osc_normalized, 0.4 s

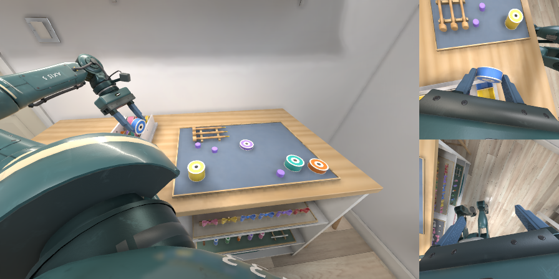R 379 -295 1107, 0 0 -100, 0 -100 0, 110. L 177 578 918, 28 -44 -86, -84 -55 1, 56. Base. Head 49 37. Camera 87 66 1180, 53 60 -60, 75 -66 0

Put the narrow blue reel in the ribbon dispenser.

[0.000, 0.000, 0.000, 0.000, 0.000, 0.000, -1.00, -0.095, 0.113, -0.054, -0.156, -0.148, 0.414, 0.15, 0.000, 0.000, 0.000, 0.000, 0.000]
